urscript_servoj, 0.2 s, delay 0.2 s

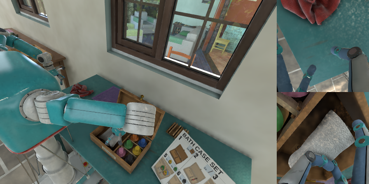R joints 79 87 -123 125 88 -27 -46, 287 -343 68, 1 33 -94, 1 94 33, 0, tips 0 16 99, 75 0 122, 0 8 118, -75 0 122. L joints 59 89 -82 138 -101 53 2, 297 297 138, 5 -25 -97, 49 -84 24, 45, tips 0 29 123, 96 0 108, 0 -29 124, -96 0 109. Torso joints 511. Base. Camera -80 -699 811, 67 42 -61, 59 -80 10
servoj([1.3755, 1.5205, -2.1488, 2.1875, 1.5291, -0.4752, -0.8115]) # right
rq_move(255) # right
set_thumb([0.000, 0.016, 0.099]) # right
set_index([0.075, 0.000, 0.122]) # right
set_middle([0.000, 0.008, 0.118]) # right
set_ring([-0.075, 0.000, 0.122]) # right
servoj([1.0304, 1.5616, -1.4290, 2.4009, -1.7571, 0.9187, 0.0303]) # left
rq_move(164) # left
set_thumb([0.000, 0.029, 0.123]) # left
set_index([0.096, 0.000, 0.108]) # left
set_middle([0.000, -0.029, 0.124]) # left
set_ring([-0.096, 0.000, 0.109]) # left
set_torso([0.511])
set_base([0.000, 0.000, 0.0000])

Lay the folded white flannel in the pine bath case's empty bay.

servoj([1.3558, 1.5227, -2.1358, 2.1710, 1.6303, -0.4479, -0.9155]) # right
set_thumb([0.000, 0.018, 0.099]) # right
set_middle([0.000, -0.002, 0.112]) # right
set_ring([-0.076, 0.000, 0.122]) # right
rq_move(163) # left
set_thumb([0.000, 0.030, 0.123]) # left
set_index([0.096, 0.000, 0.109]) # left
set_base([0.000, 0.000, 0.0004])
